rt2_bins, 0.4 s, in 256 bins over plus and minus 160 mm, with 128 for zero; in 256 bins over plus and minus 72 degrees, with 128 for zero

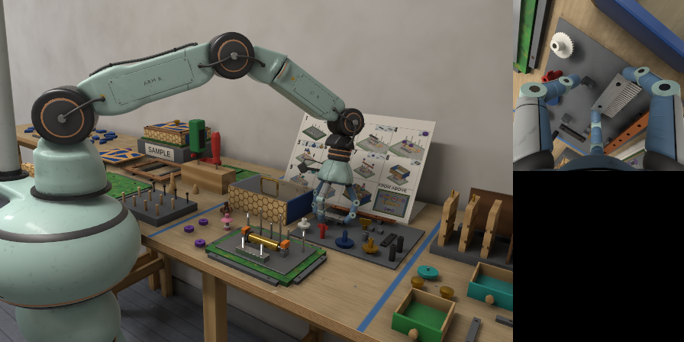R 462 -399 34, -25 -1 -97, 97 1 -25, 76, tips 0 -38 145, 46 21 146, -45 20 146. Base. Camera -435 -840 466, 76 58 -30, 61 -79 1

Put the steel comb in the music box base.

0 128 128 128 128 128 128 129 128 124 129 131 132 129 124 133 129 128 128 128
